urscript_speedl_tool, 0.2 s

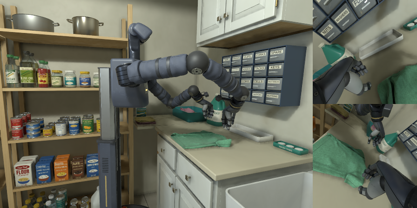R 397 255 976, 0 100 1, 0 -1 100, 29, tips 15 25 124, 21 69 125, 4 69 125, -13 69 122, -27 71 109. L 365 253 1229, 10 99 0, -88 9 -47, 28, tips 15 -25 124, 21 -68 125, 4 -69 125, -12 -69 121, -28 -71 109. Base. Camera 1286, 0 13 99, 100 -1 0

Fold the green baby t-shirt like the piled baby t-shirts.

speedl(in_tool([-0.012, 0.010, 0.007, -0.06, -0.03, 0.26]), a=5) # right
rq_move(178) # right
set_thumb([0.000, 0.000, 0.000]) # right
set_index([0.000, 0.000, 0.000]) # right
set_middle([0.000, 0.000, 0.000]) # right
set_ring([0.000, 0.000, 0.000]) # right
set_little([0.000, 0.000, 0.000]) # right
speedl(in_tool([-0.007, -0.001, 0.001, 0.00, 0.00, 0.00]), a=5) # left
rq_move(180) # left
set_thumb([0.000, 0.000, 0.000]) # left
set_index([0.000, 0.000, 0.000]) # left
set_middle([0.000, 0.000, 0.000]) # left
set_ring([0.000, 0.000, 0.000]) # left
set_little([0.000, 0.000, 0.000]) # left
set_base([0.000, 0.000, 0.00])
